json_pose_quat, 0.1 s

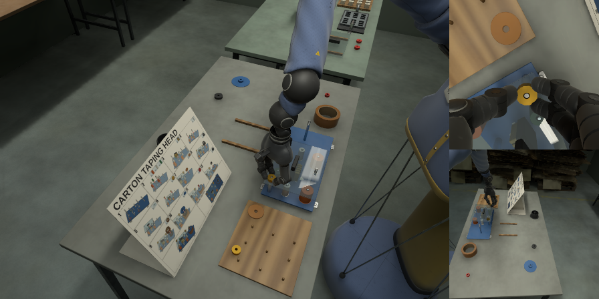R 653 104 99, 0 0 -100, 60 -80 0, 16, tips 0 -19 176, 15 18 177, -15 20 177. Base. Camera 760 756 903, 5 -69 -73, -100 -8 0
{"arm": {"position": [0.653, 0.104, 0.099], "rotation": [0.001, -0.948, -0.318, 0.002], "gripper": 0.016, "thumb": [0.000, -0.019, 0.176], "index": [0.015, 0.018, 0.177], "middle": [-0.015, 0.020, 0.177]}, "base": [0.000, 0.000, 0.000]}

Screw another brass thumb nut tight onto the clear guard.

{"arm": {"position": [0.655, 0.105, 0.098], "rotation": [0.000, -0.994, -0.106, -0.002], "gripper": 0.000, "thumb": [0.000, 0.002, 0.166], "index": [0.015, 0.003, 0.172], "middle": [-0.015, 0.004, 0.171]}}
